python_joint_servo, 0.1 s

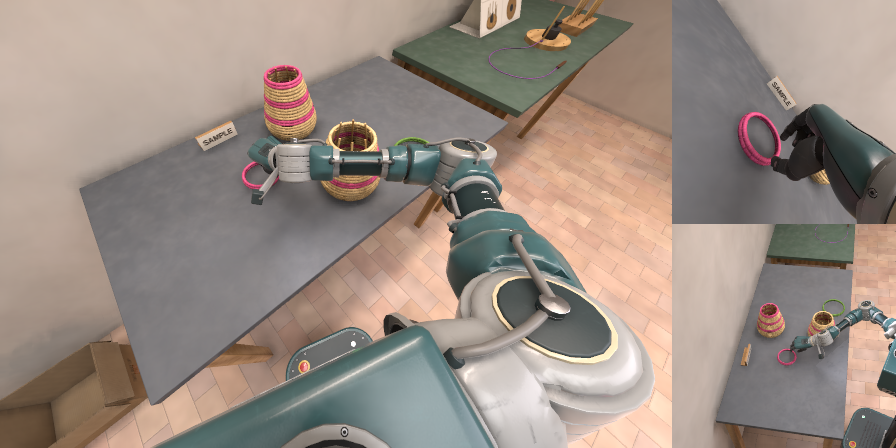R joints 65 39 -80 109 18 -57 48, 611 -22 64, 42 -5 -91, 79 51 34, 17, tips 15 25 125, 15 69 126, 7 44 74, -9 40 66, -22 39 60. Torso joints 629. Base. Camera 116 -28 534, 47 -19 -86, -38 -93 0
arm.servo_j([1.128, 0.683, -1.388, 1.897, 0.322, -0.992, 0.838])
arm.gripper.move(0.017)
arm.move_thumb(0.015, 0.025, 0.125)
arm.move_index(0.015, 0.069, 0.126)
arm.move_middle(0.007, 0.044, 0.074)
arm.move_ring(-0.009, 0.040, 0.066)
arm.move_little(-0.022, 0.039, 0.060)
torso.move(0.629)
base.move(0.000, 0.000, 0.000)

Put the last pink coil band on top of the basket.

arm.servo_j([1.091, 0.678, -1.393, 1.875, 0.279, -0.966, 0.850])
arm.gripper.move(0.014)
arm.move_thumb(0.015, 0.028, 0.125)
arm.move_index(0.015, 0.066, 0.126)
arm.move_ring(-0.010, 0.041, 0.066)
